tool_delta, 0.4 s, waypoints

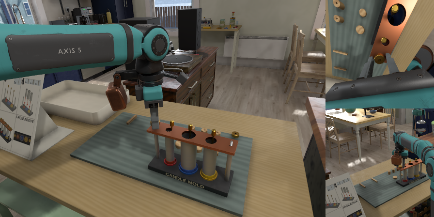R -39 315 507, 0 100 0, 10 0 -100, 35. Camera 489, -2 48 88, 100 5 0

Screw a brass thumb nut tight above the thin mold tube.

R500500500500500454500
